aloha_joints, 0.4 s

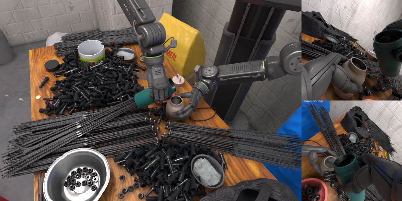R joints 57 72 -92 120 55 -43 20, 385 -252 146, -18 -12 -98, 76 61 -21, 53, tips 16 6 104, 17 71 105, 3 72 105, -11 70 102, -23 63 91. L joints 13 -5 -86 61 108 56 4, 356 -199 50, 47 -81 -35, -87 -50 0, 59, tips 13 -4 104, 18 -75 105, 4 -77 105, -10 -77 102, -22 -74 92. Torso joints 793. Camera 872 -88 703, -60 -24 -76, -38 92 1
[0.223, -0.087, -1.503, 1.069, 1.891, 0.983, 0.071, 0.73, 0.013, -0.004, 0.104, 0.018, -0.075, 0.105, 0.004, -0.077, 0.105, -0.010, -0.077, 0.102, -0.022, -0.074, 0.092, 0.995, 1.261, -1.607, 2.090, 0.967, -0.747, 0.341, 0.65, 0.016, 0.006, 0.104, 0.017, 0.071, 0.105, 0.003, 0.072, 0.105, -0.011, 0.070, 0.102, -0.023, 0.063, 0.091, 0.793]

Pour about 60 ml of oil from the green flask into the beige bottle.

[0.223, -0.087, -1.504, 1.066, 1.889, 0.982, 0.078, 0.55, 0.014, -0.052, 0.089, 0.017, -0.049, 0.103, 0.003, -0.061, 0.103, -0.009, -0.069, 0.102, -0.022, -0.071, 0.092, 0.996, 1.261, -1.606, 2.094, 0.960, -0.753, 0.347, 0.47, 0.017, 0.057, 0.085, 0.017, 0.041, 0.098, 0.004, 0.053, 0.101, -0.010, 0.064, 0.102, -0.023, 0.064, 0.091, 0.793]
